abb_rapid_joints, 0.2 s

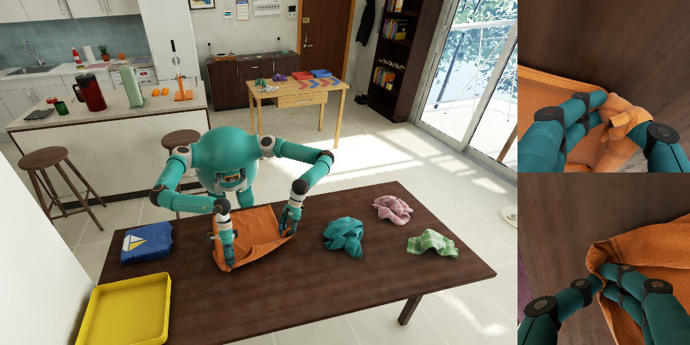R joints 117 46 -70 83 66 -82 -117, 686 -69 58, 47 -1 -89, -89 -1 -47, 0, tips 0 -9 146, 12 4 147, -12 5 147. L joints 95 77 -54 105 -86 71 73, 575 193 37, 22 -34 -91, 91 41 7, 0, tips 0 8 147, 12 -5 148, -12 -5 148. Torso joints 312. Base. Camera 1360 -56 959, -80 15 -58, 21 98 -5
T_ROB_R: MoveAbsJ [117.1,46.0,-70.3,82.5,66.2,-82.0,-116.7], vmax, fine, tool0;
T_ROB_R: g_MoveTo 0.0;
T_ROB_R: Set_thumb [0.0,-9.2,145.5];
T_ROB_R: Set_index [11.5,4.1,147.4];
T_ROB_R: Set_middle [-11.5,5.3,147.1];
T_ROB_L: MoveAbsJ [95.3,77.4,-53.6,104.9,-86.4,71.0,73.3], vmax, fine, tool0;
T_ROB_L: g_MoveTo 0.0;
T_ROB_L: Set_thumb [0.0,7.8,146.5];
T_ROB_L: Set_index [11.5,-4.9,147.7];
T_ROB_L: Set_middle [-11.5,-5.2,147.9];
Set_torso [311.6];
Set_base [0.0,0.0,0.0];

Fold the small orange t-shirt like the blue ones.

T_ROB_R: MoveAbsJ [116.4,43.5,-70.8,75.4,65.4,-79.3,-120.8], vmax, fine, tool0;
T_ROB_R: Set_thumb [0.0,2.4,139.8];
T_ROB_R: Set_index [11.5,-6.0,142.0];
T_ROB_R: Set_middle [-11.5,-4.8,142.5];
T_ROB_L: MoveAbsJ [95.2,75.4,-53.3,100.0,-85.7,70.4,69.8], vmax, fine, tool0;
T_ROB_L: Set_thumb [0.0,-6.0,140.1];
T_ROB_L: Set_index [11.5,5.8,143.0];
T_ROB_L: Set_middle [-11.5,6.0,143.1];
Set_base [0.1,0.0,0.0];
